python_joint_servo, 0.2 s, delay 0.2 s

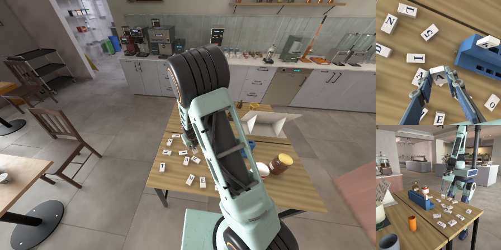R joints -42 38 -17 121 -7 8 1, 478 174 148, 30 -5 -95, 54 -81 22, 31. Torso joints 380. Base. Camera 0 146 822, 70 9 -71, 13 -99 0
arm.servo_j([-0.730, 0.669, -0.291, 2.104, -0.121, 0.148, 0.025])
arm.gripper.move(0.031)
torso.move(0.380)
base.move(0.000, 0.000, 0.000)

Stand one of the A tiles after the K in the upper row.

arm.servo_j([-0.486, 0.606, -0.221, 2.172, -0.074, -0.051, 0.044])
arm.gripper.move(0.021)
